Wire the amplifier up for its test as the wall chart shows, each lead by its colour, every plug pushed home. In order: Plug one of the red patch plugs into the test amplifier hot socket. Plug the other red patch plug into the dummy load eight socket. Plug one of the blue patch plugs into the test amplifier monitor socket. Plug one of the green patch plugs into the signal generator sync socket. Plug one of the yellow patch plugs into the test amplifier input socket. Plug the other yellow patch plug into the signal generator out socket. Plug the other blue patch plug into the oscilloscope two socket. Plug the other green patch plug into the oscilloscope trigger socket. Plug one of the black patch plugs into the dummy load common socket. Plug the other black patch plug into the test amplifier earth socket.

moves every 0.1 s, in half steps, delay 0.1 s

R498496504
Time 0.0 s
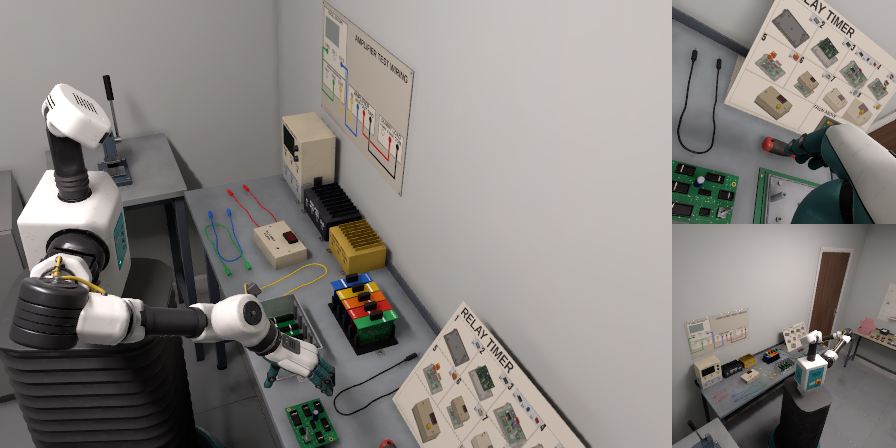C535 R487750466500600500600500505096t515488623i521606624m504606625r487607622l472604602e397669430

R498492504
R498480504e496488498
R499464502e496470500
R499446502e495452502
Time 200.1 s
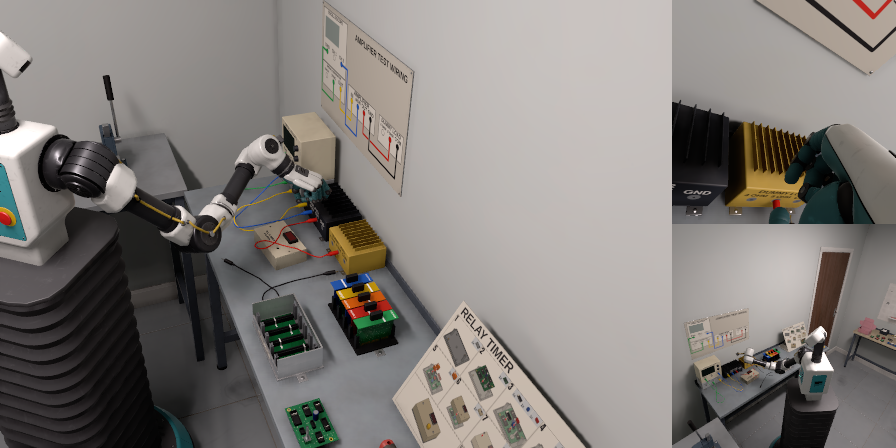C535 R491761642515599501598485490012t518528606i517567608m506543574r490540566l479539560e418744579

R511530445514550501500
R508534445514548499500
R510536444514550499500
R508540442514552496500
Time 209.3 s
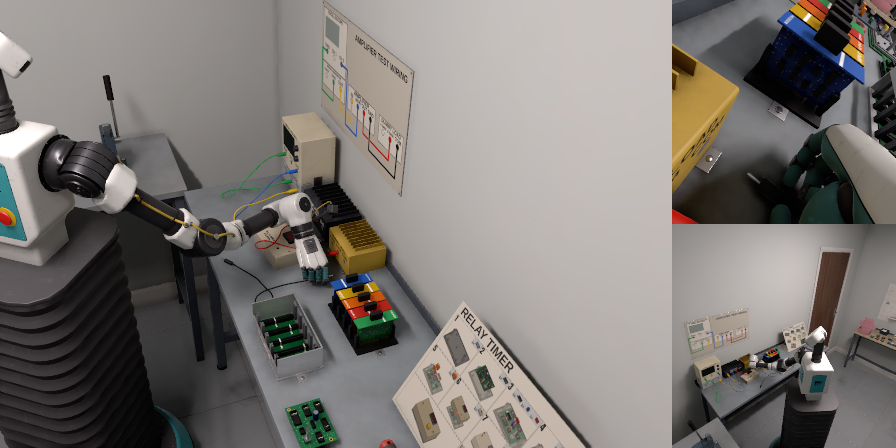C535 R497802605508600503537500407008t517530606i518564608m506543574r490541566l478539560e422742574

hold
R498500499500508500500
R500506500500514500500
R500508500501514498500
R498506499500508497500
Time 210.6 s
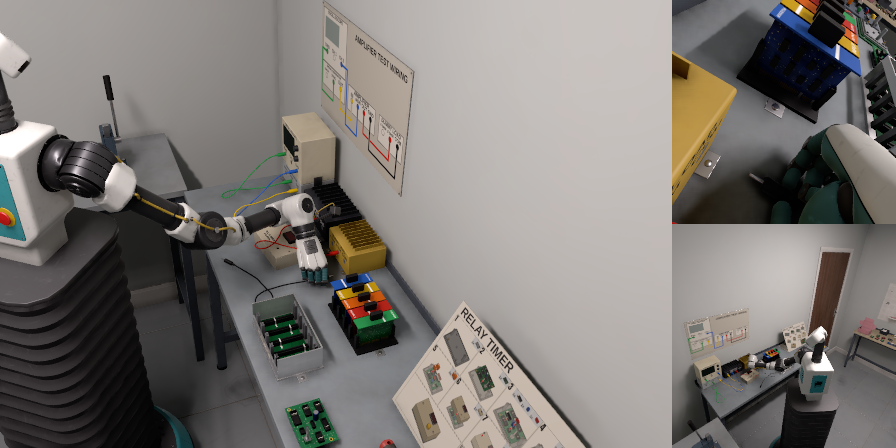C535 R497803605510600503529500404003t518533606i518560607m506543574r490541566l478539560e422740579

Rt500499500i500498500
Rt500500499i500499499m500500499
Rt500503498i500497498m500500497r500500497l501500498
Rt501505498i501495498
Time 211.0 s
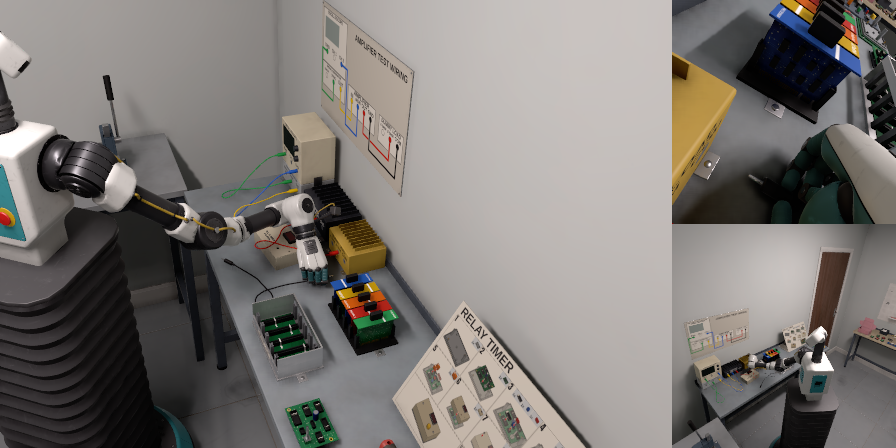C535 R497803605510600503529500404002t517534605i518558607m507543574r490541566l478539560e422740579

R496500499m500500497l501501497
R496494499t501505498i501494498m500500497r500500497l501501497
R497488500505498504500t501506498m500500497
R500482503509498505500
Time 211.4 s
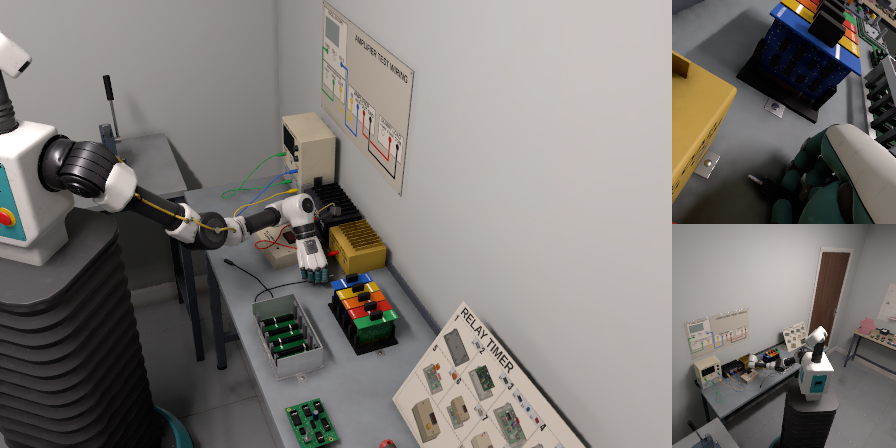C535 R497803605509600503529500404001t518535605i519557607m507543570r490541562l479540556e422741579

R506476505521496506500i501494498m500500497r500500497l500500498
R508476509528494510500
R510478510534492512500
R508480512534492512500t500507497m500500497r499501498l500500498
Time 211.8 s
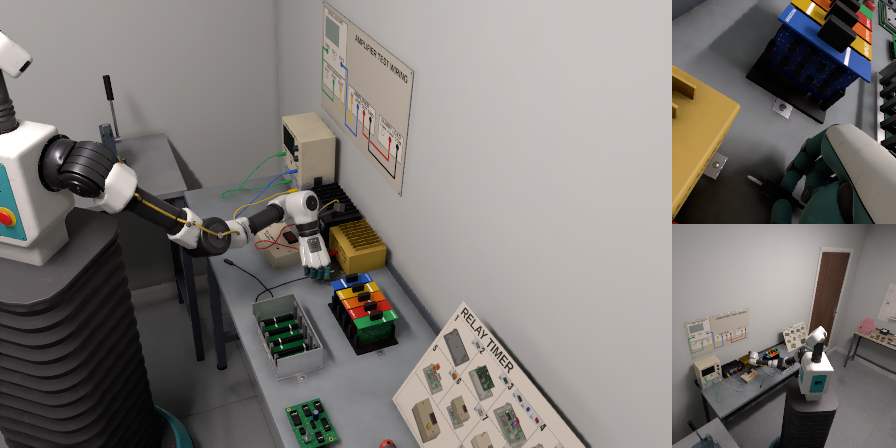C535 R498800607505599514531512406001t518535606i519557607m507544567r491541559l479540554e425741572

R511482512528492510500
R512482510522494508500
R511486509t501507497m500501498r500501498l500501499
R508488506
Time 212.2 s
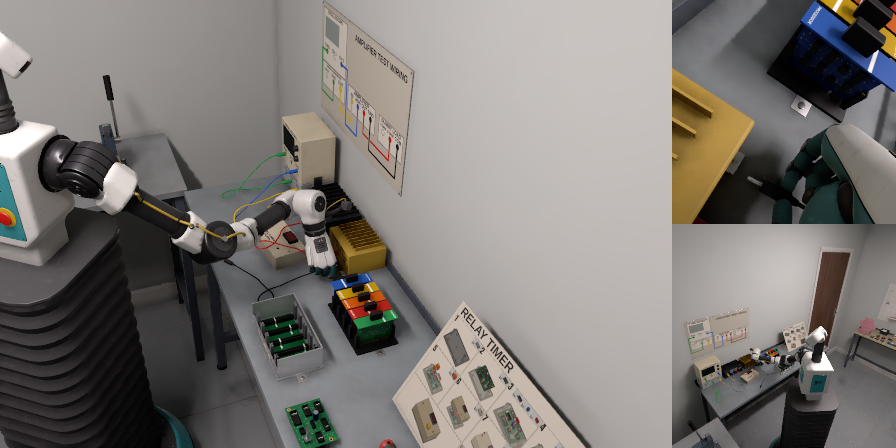C535 R501797610497594533534532412000t517535606i519557608m507544564r490541557l479540552e430738564

R502494504502500501500
hold
hold
hold
hold
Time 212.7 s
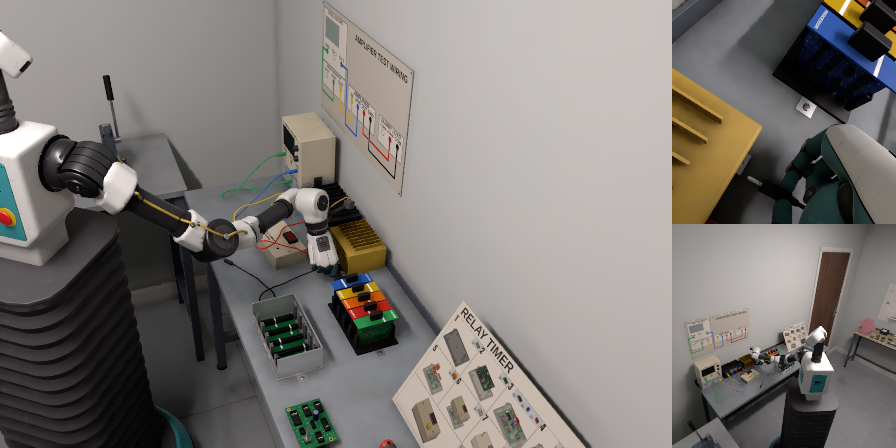C535 R502796611496594535534534413001t517535606i519557608m507545562r490542556l478541551e431737565

hold
R497496497
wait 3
R502494501501502498500
R507492503501504496500
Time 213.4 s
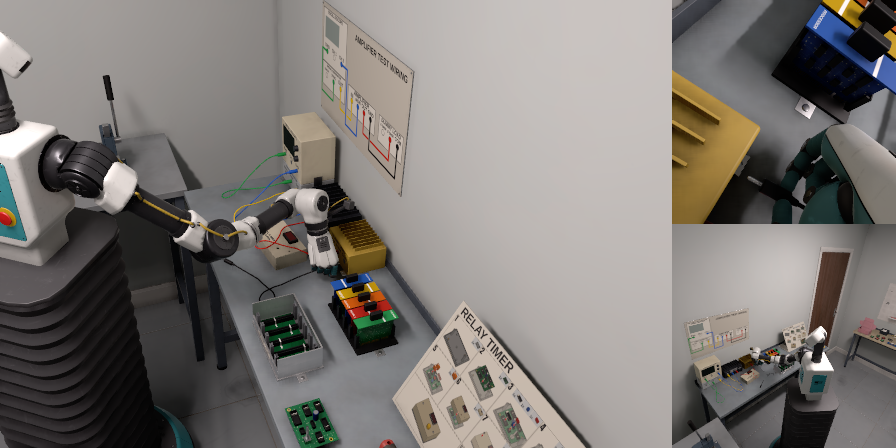C535 R502796610496594535534534413001t517535606i519557608m507545562r490542556l478541551e431737564

R511492506501506496500
R511494506501504496500
R509494505
R507494503501502498500
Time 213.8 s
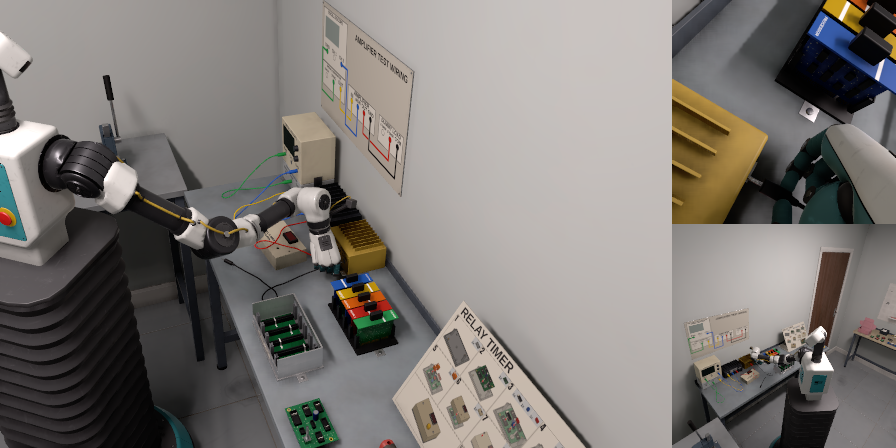C535 R504796612499593536533534412001t517535606i519557608m507545562r490542556l478541551e431737567

R507496503
R506496502
hold
R500494500
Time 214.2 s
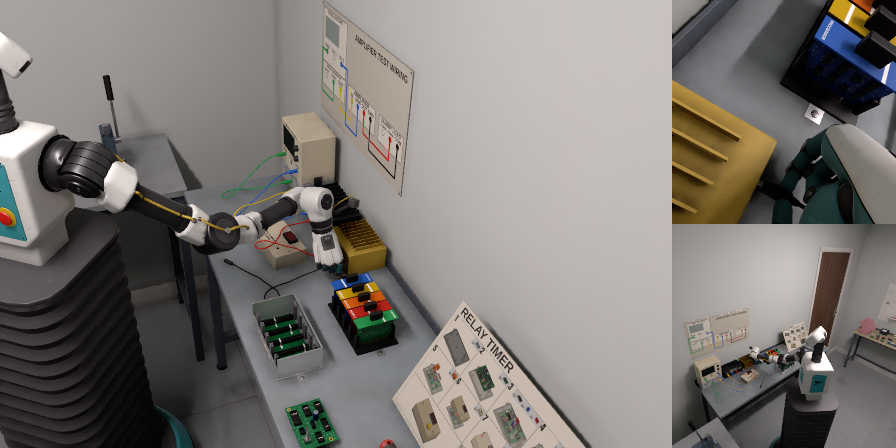C535 R506796612499593536532534412001t517535606i519557608m507545562r490542556l478541551e432735569

hold
hold
R502494501t503509496i502492495m500500501r500501500
R505494504t503515492i503486491r500501501
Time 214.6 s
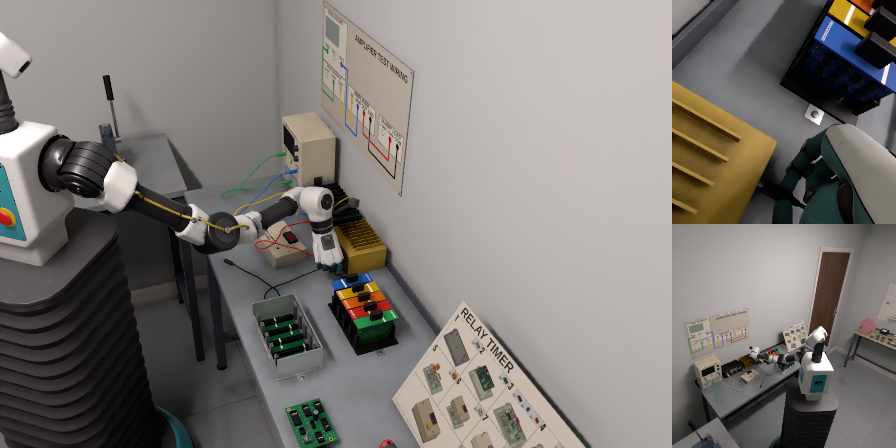C535 R506796612500593536532534412001t517535606i519557608m507545562r490542556l478541551e432735570

R507492503t504519489i504483488
R511492506
R512492507i504482488r500500499l500501500
R512494507
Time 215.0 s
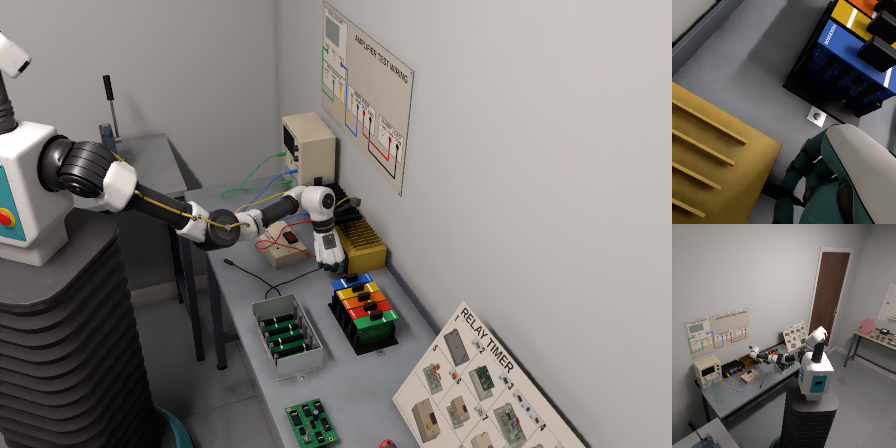C535 R507796613500593536532534412000t517536605i519557607m507545563r490543557l478541551e432734572

R515492507m500501499
R515492510
R517492511
R518492512
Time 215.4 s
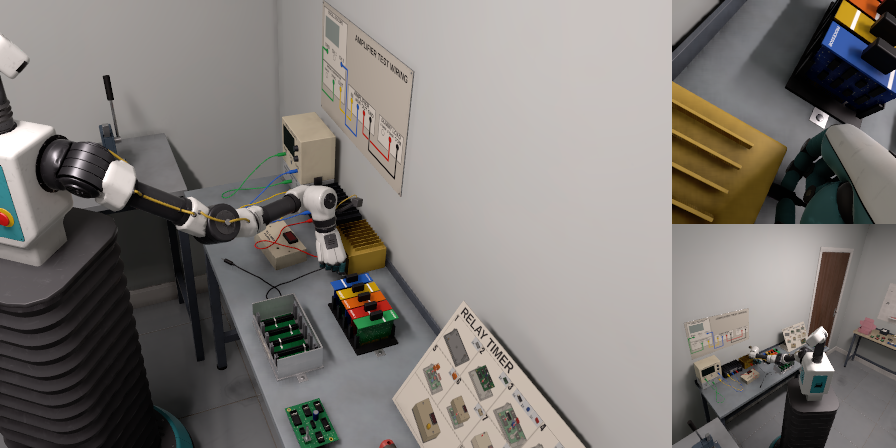C535 R508796613499593536531534411000t515537605i519557607m507545563r490543556l478542551e432732575

R518490512
hold
R514490511
hold
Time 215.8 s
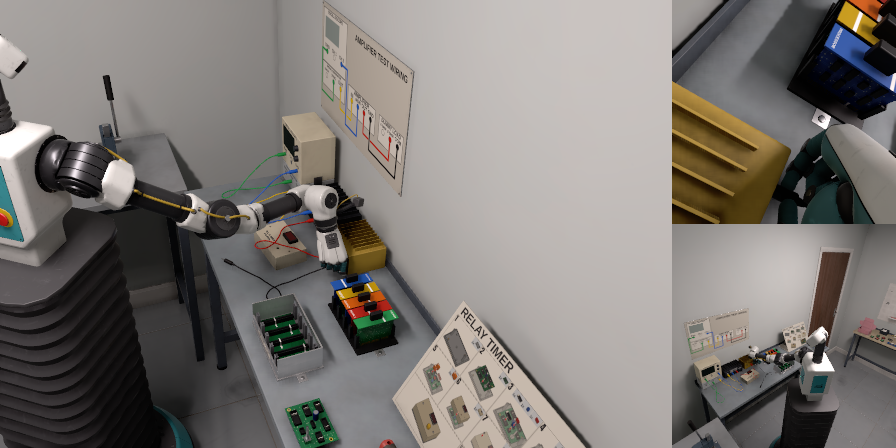C535 R509796614499593536531534411000t513537605i519557607m507546562r490543556l478542551e432731578

hold
R507492508t503509496i502490495
R500494503t500500501i500499500
R494496498t500498500i500502500
R487498494t501496500i500503499
R476498491
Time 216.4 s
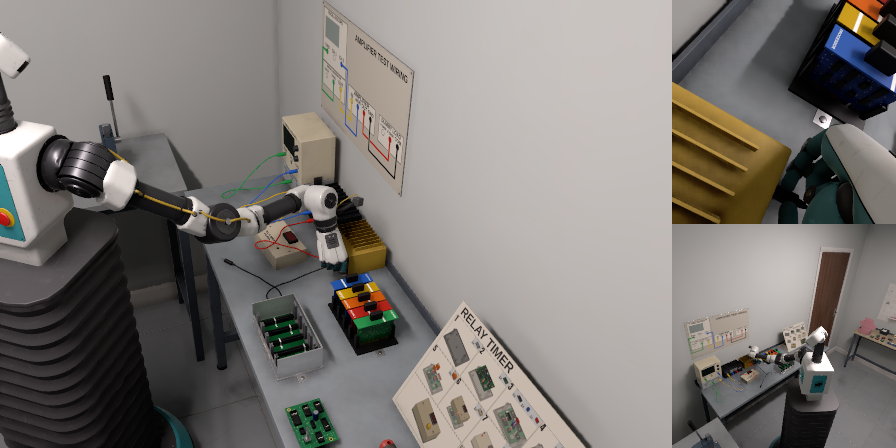C535 R509795614500593536532534412002t512535606i518558608m507546562r490543556l478542551e432733575

R470496489
R469494488
R475494490t501500500i500502500m500499503r500499502l500499501
R485496493t502500501m500498507r500497503l501498505
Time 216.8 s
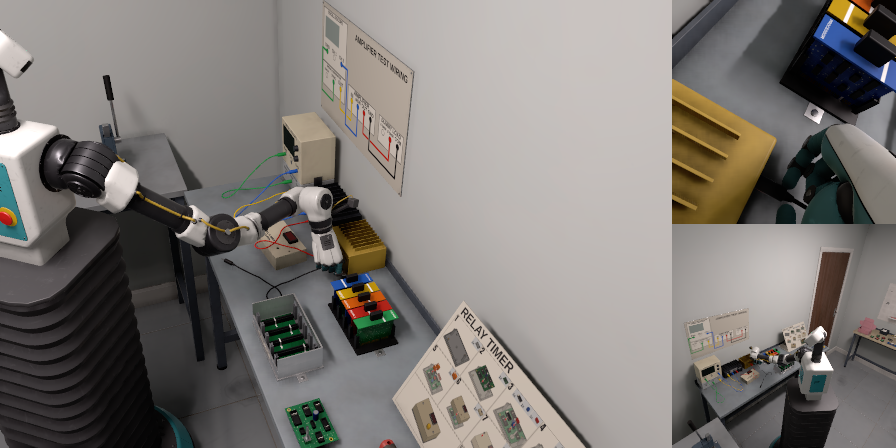C535 R505796612500593536532534412005t513532605i518560607m507546562r490543556l478542551e431736568

Rt503499501i499502501m500498507r500498506l500499503
Rt503499501m500499507l501499505
Rm500500505r500500503l501499504
R496496499r500500502
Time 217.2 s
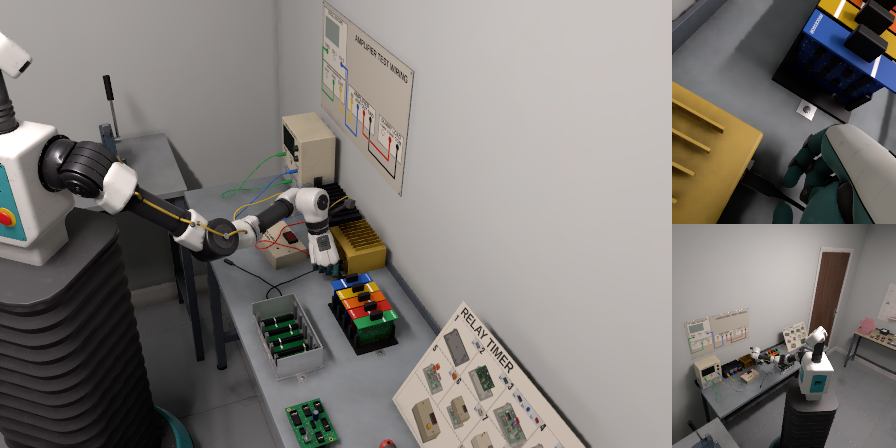C535 R503796611500593536532534412006t516532606i518563608m507543570r490540561l478540555e431737565

Rr500500502l500500502
Rm500500501r500500502
R498496499t501505500i501495500r500500503l500500501
R500498500
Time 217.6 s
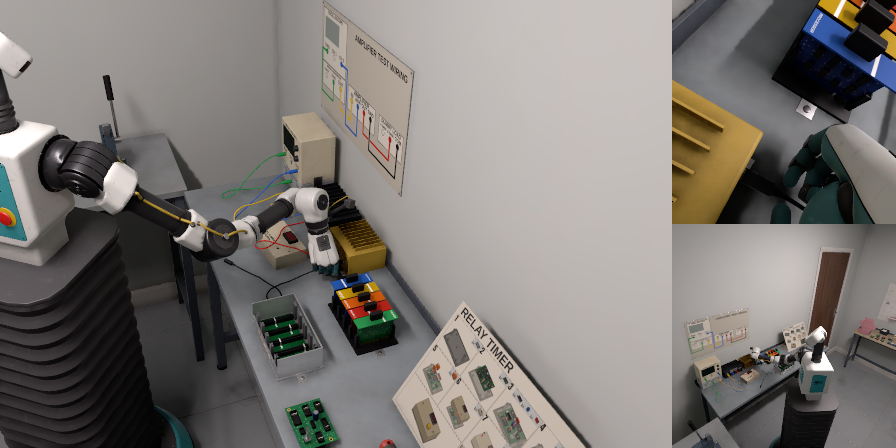C535 R503796611500593536532534412007t517531606i518563608m507543573r490540564l479539559e431737565

Rt500504500i500495500
R499498502i501495500
R499496502i501495500
R502496501t500496500i501495500
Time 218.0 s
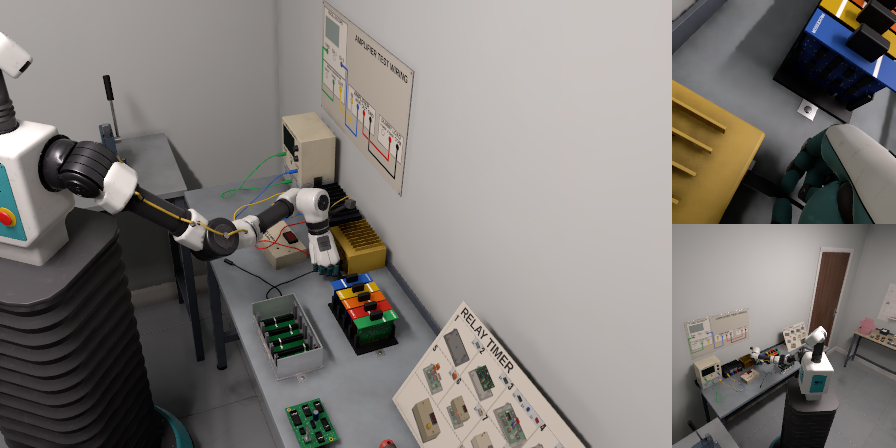C535 R504796611500593536532534412000t517536606i518557608m507543574r490540566l479539559e431737566

Rt501502498i501496497r500500499
R502496501t502511494i502489493m500500498r500500497l500500498
R503494503t502513494i502489493m500500497l501500497
R507492503i502490494m500500497r500500497
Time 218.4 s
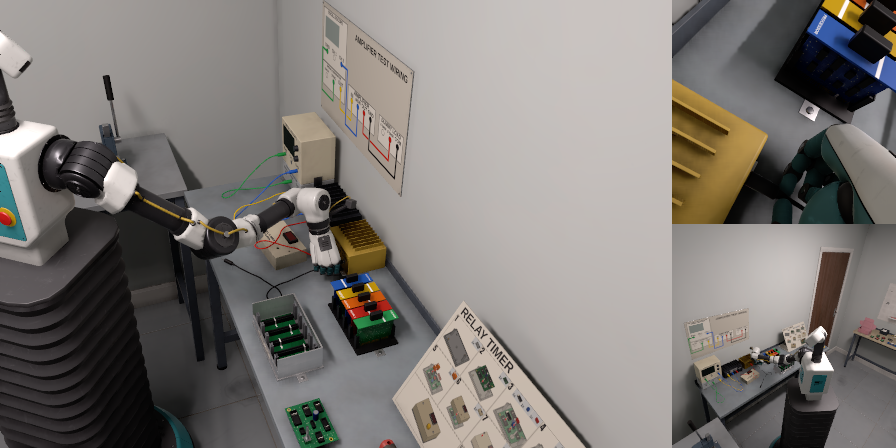C535 R504796612500593536532534412000t517536605i519553607m507543573r490540565l479539559e431737567

R511492506t502513493i503488492m500500497r500500497l501501497
R517492508t503515491i503486490m500500497r500500497
R520492511t504517490i504483489m500500497r500500497l500500498
R524490512t505519489i505481487m500500497r500500497l500500498
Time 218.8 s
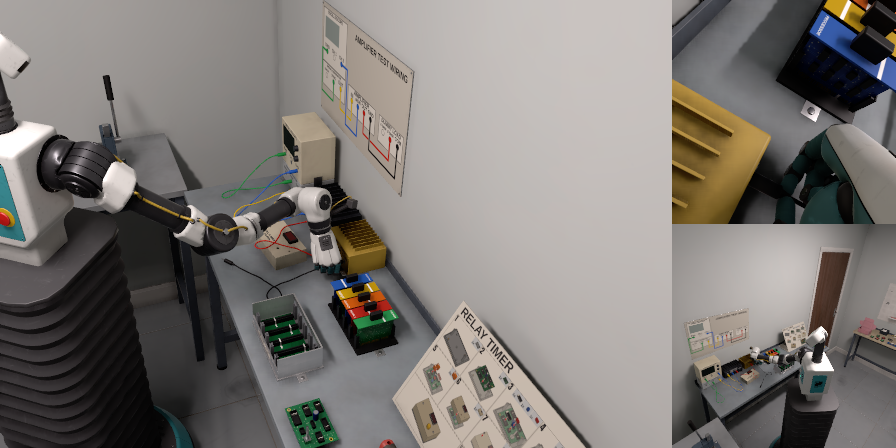C535 R505796612499593536531534412000t516538604i519553607m507543569r490540561l479540555e431736569

R521488512t506520488i505479483m500500497l500500498
Rt507520488i506478481m500500497r500501497l500501498
Rt507519489m500500497l500501498
Rm500501498
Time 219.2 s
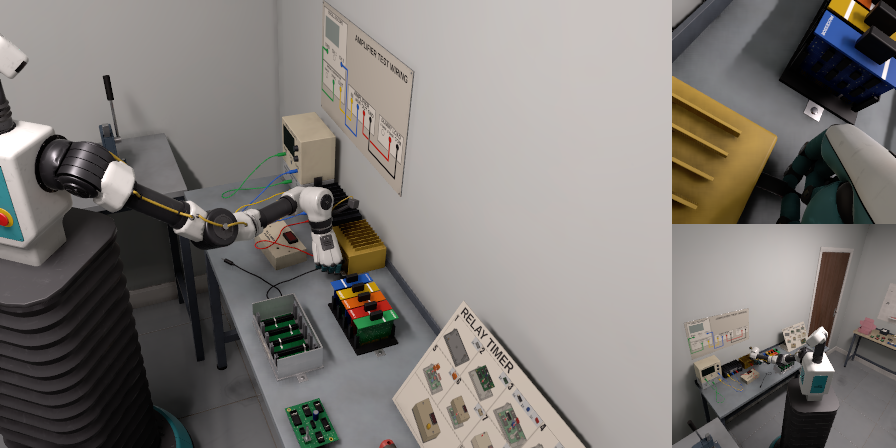C535 R505796613499593536531534411000t514542602i519553608m507543566r491540558l479540553e431734573

Rm500501498r499501499l500501499
hold
R522484505
Rt507518489i506478482m500501500r500502499
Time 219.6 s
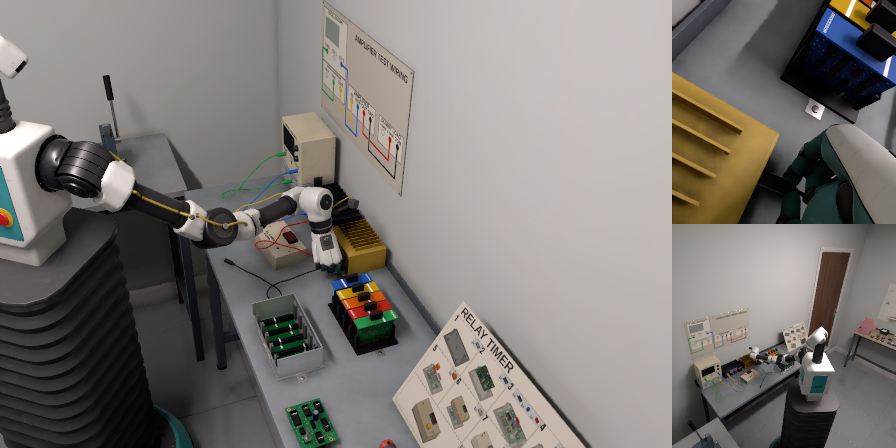C535 R505797613499593536531534411000t514543602i519551608m507544563r490541556l478542551e431734573

Rt506520486i505479483
Rt507519487
R513470500501498496500
R513472500t509516487
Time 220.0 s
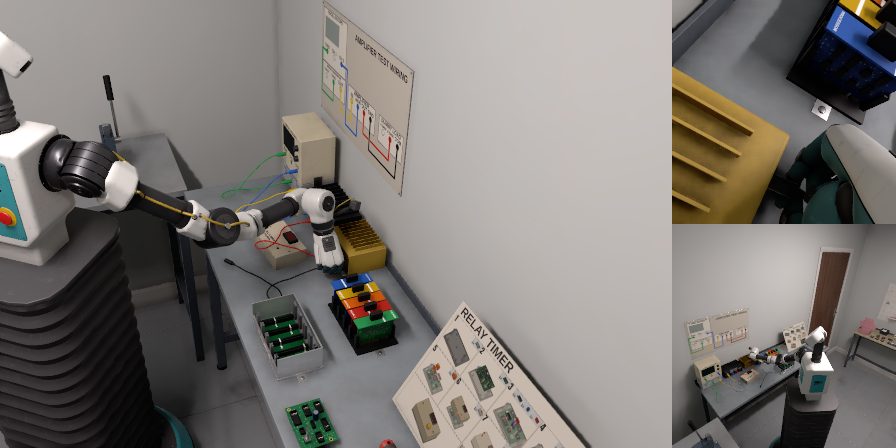C535 R507798614499593536531535411000t513549602i521541604m507546562r490543556l478542551e431734573

Rt509516487i504486486
hold
hold
R516476500t510516487i504486485
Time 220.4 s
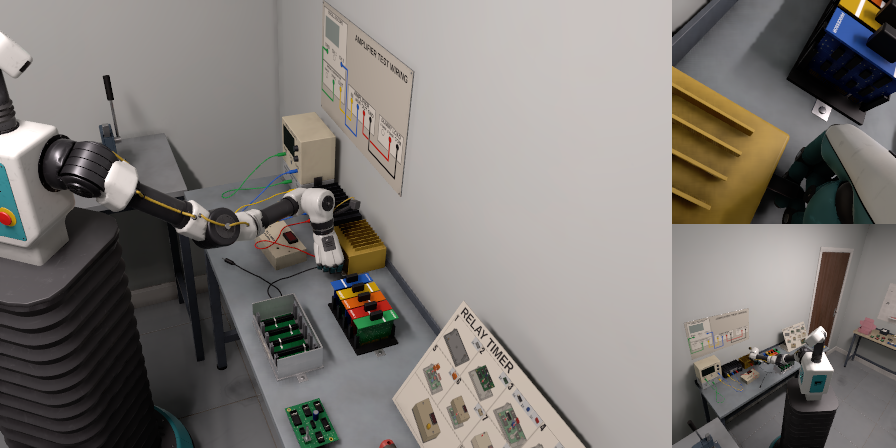C535 R507798614499593536532535412000t511551603i521542605m507546562r490543556l478542551e431734573

R520476498
R520478498
R520478498
R520476498
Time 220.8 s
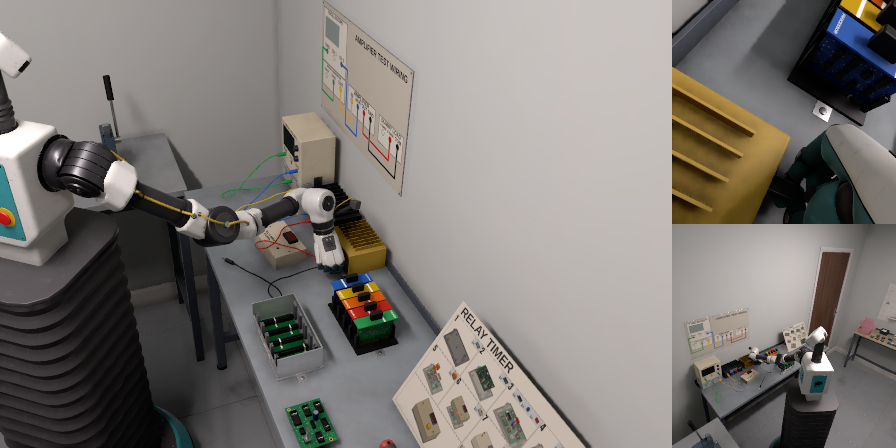C535 R507798614499593536532535412000t511551603i521542605m507546562r490543556l478542551e431734575

R518474499
R517474501
R516476503
hold
R517478501
hold
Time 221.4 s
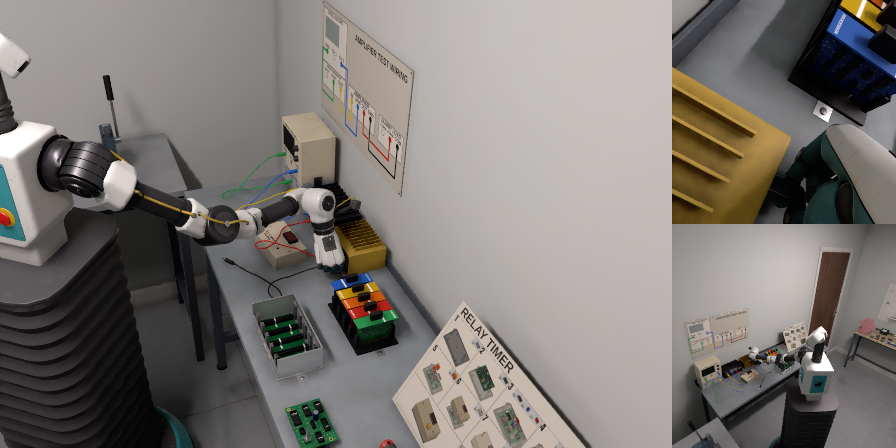C535 R507798614499593536532534412000t511552603i521542605m507546562r490543556l478542551e431734575

R517476498
hold
hold
hold
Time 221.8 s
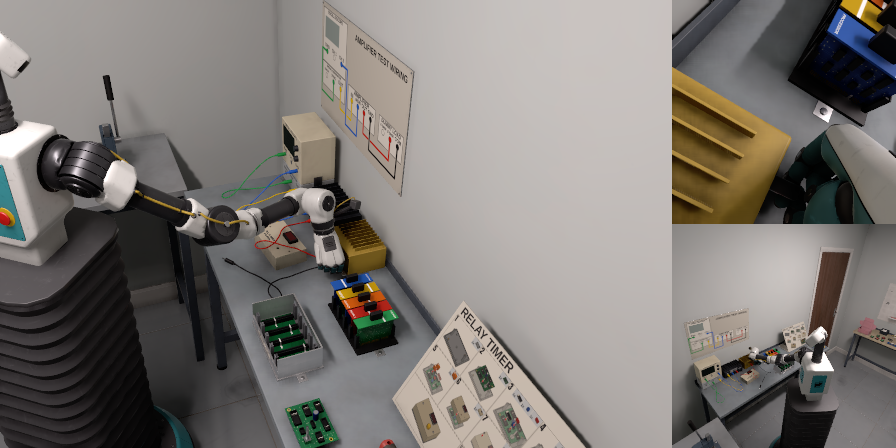C535 R507798614499593536532535412000t511552603i521542605m507546562r490543556l478542551e431734575

Rt510513489i503489487r500500501
R514476499t506500497i500501496m500497504r500499502l501499503
Rt504485503i497517502m499498509r500498505l501498507
R513474497t503479505i498521503m499498508r500498508l500498505
R512468494499494502500t504477505i497523502m500499509
R507464498499490504500t509482503i498511501m500500504r500499505l500500502
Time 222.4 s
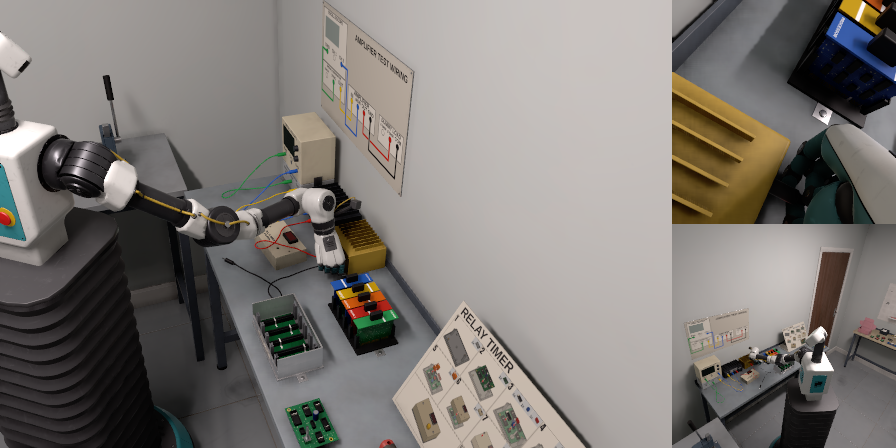C535 R507798614500593536532534412000t509546604i520550606m506544565r490541560l479540556e431734574

R501474493t509491499i499503500m500500505r500500502
Rt504500499i500498500
Rt500504498m500500502l500500501
hold
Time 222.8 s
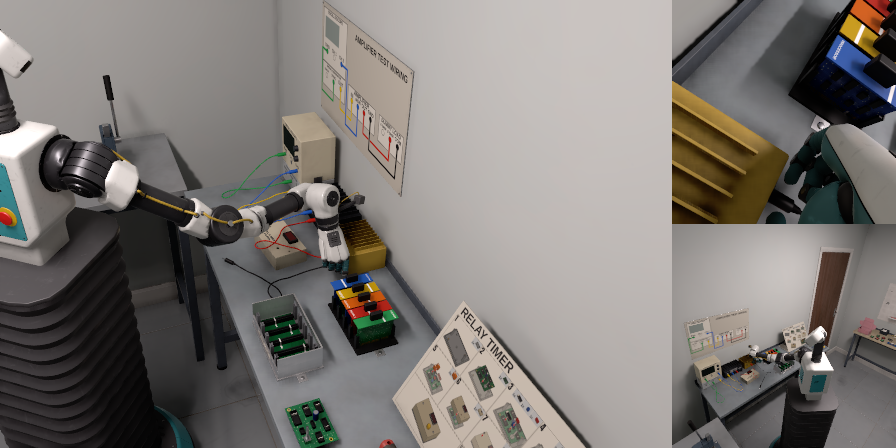C535 R509793613496594535535534413015t519524607i517566608m506543574r490540566l479540558e433732573

Rt499503499
hold
R496496499t500501500l501499501
R491502498
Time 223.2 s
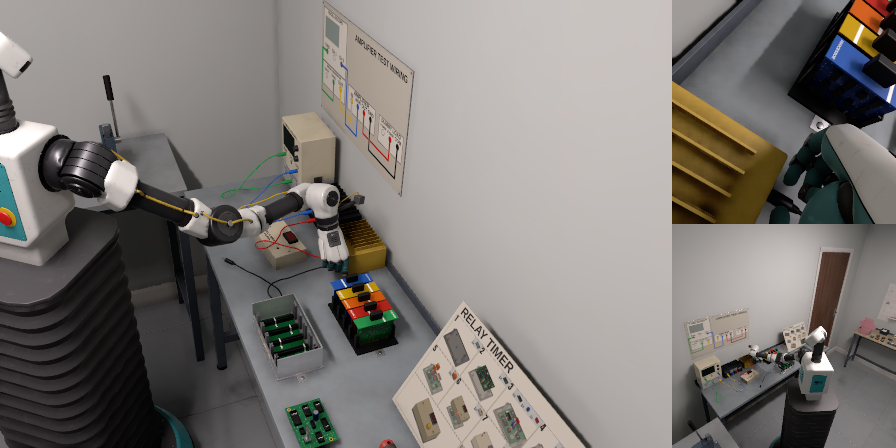C535 R509793613496594535535534413010t518529606i518565608m506543574r490541566l478540559e433732573

R483512499
R481514498499500502500
R487508497
hold
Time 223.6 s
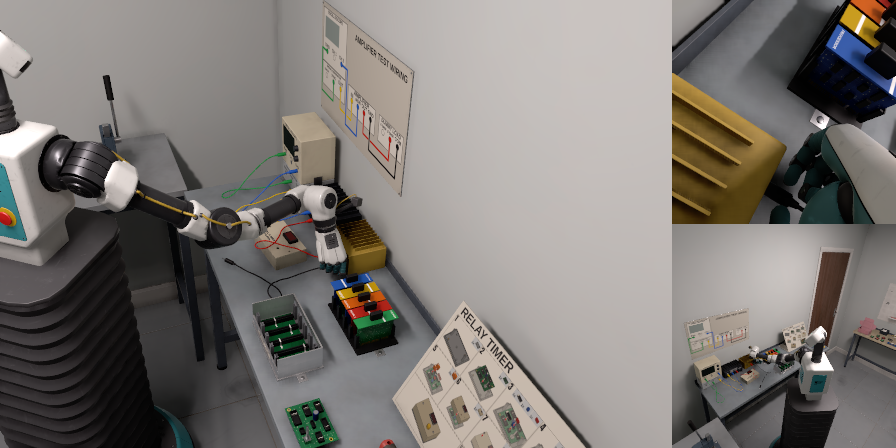C535 R507796613496594535535534413009t517529606i518565608m506543574r490541566l479539560e432734572

hold
Rt500504500i500495500
hold
Rt500504500i501495500
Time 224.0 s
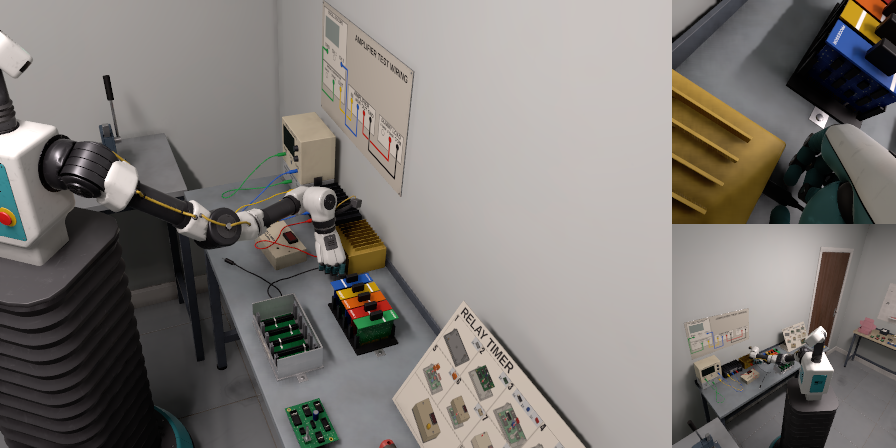C535 R507796612495594535535534413009t517530606i518564608m506543574r490541566l479539560e432734572

Rt500498500i501495500
Ri501495500
Ri500495500
Ri500495500
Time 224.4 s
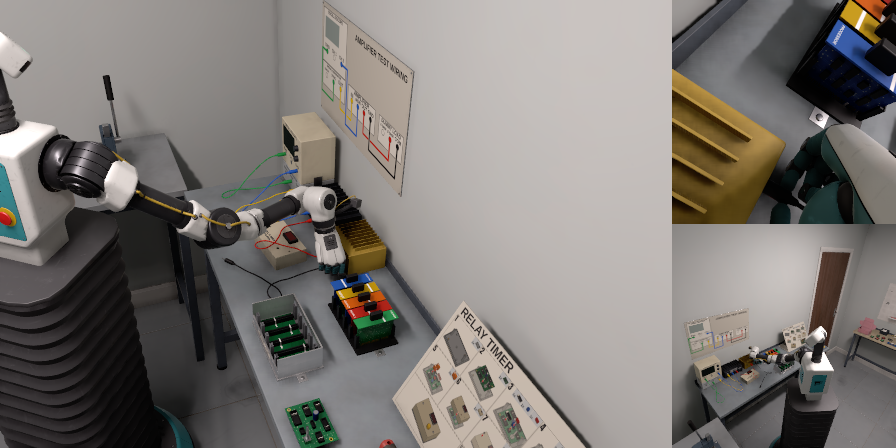C535 R507796613495594535535534413004t517531607i519558608m506543574r490541566l479539560e432734572

Rt500501500i500499500
Rt501504499i501498498m500500499l500500499
Rt501507497i501496496m500500497r500500497l500500497
Rt500507497i501494496l501500497
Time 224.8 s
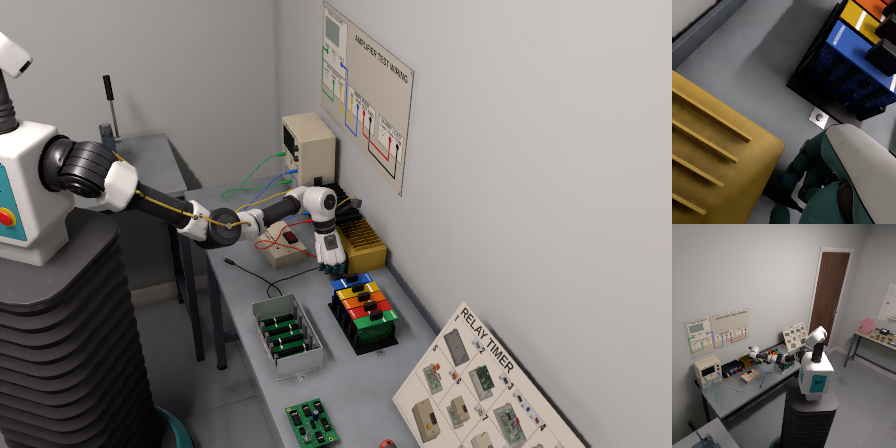C535 R507796612495594535535534413003t518531607i519555608m506543574r490541566l479539560e432734572

Rm500500497r500500497
Rt500505498i501492496m500500497r500500497l501501497
Rm500500497
Rm500500497r500500497l500500498
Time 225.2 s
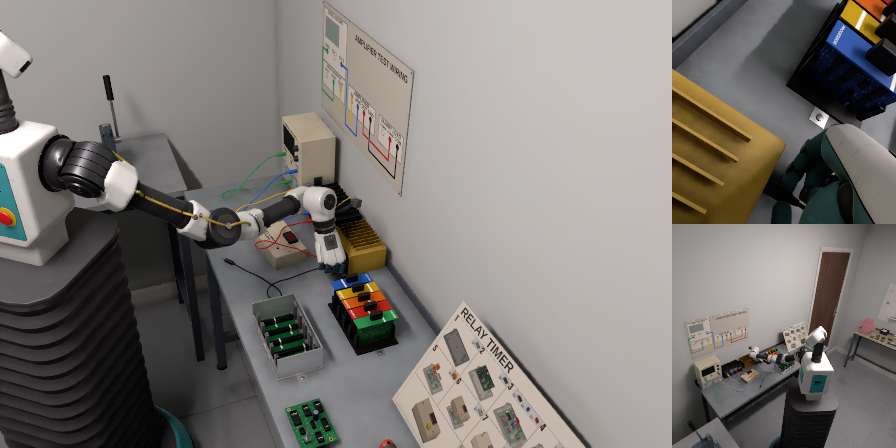C535 R507796613495594535535534413001t517534606i519555608m506543570r490540562l480539556e432734572

Rm500500497r500500497l500500498
hold
Rm500500497r499501497l500501498
hold
